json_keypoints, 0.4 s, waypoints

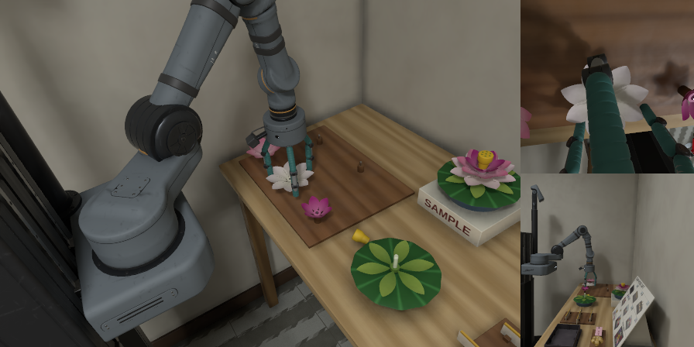R 450 206 43, 0 0 -100, 62 -79 0, 107. Base. Camera 107 -494 699, 27 73 -62, 88 -45 -15
{"arm": {"points": [450.6, 206.6, 163.2, 410.7, 256.4, 43.3, 489.6, 156.5, 43.1]}, "base": [0.0, 0.0, 0.000]}

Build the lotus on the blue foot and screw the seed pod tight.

{"arm": {"points": [451.1, 202.5, 194.0, 410.8, 252.4, 74.4, 489.6, 152.8, 73.7]}, "base": [0.0, -0.4, 0.000]}
